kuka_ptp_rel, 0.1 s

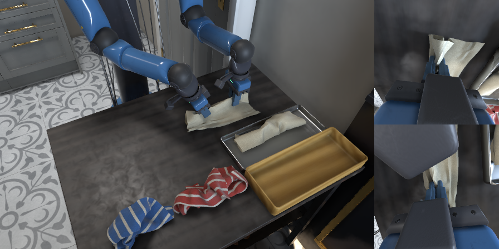R joints -27 19 78 22 -85 -63, 502 96 34, 1 42 -91, 100 0 1, 7. L joints 1 9 93 0 -103 88, 491 226 23, -1 0 -100, 100 -2 -1, 12. Torso joints 650. Base. Camera 1104 -284 790, -58 30 -76, 46 89 -1

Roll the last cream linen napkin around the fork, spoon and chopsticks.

R: PTP_REL {A1 -0.02, A2 -0.04, A3 0.06, A4 0.00, A5 0.01, A6 0.03}
R: GRIP(24.5)
L: PTP_REL {A1 0.07, A2 0.01, A3 -0.06, A4 0.00, A5 0.01, A6 0.21}
L: GRIP(26.8)
